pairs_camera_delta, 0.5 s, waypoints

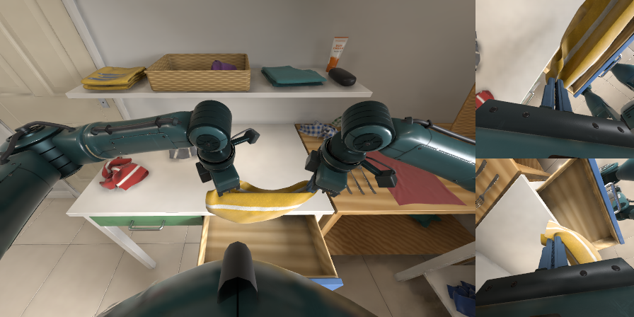R 189 71 430, -3 57 82, -37 75 -54, 2. L -35 70 430, 3 57 82, 39 75 -54, 4. Base. Head 0 43. Camera 1404, 0 -73 -68

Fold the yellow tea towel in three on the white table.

R: position x=-6 y=-53 z=-27 rotation rx=+2.6 ry=-2.0 rz=-6.3 grip=+2 | L: position x=-5 y=-53 z=-28 rotation rx=+2.6 ry=+1.9 rz=+5.9 grip=+2 | base forward=+0 left=+0 turn_left=+0.0 | head pan=+0.1 tilt=-0.2
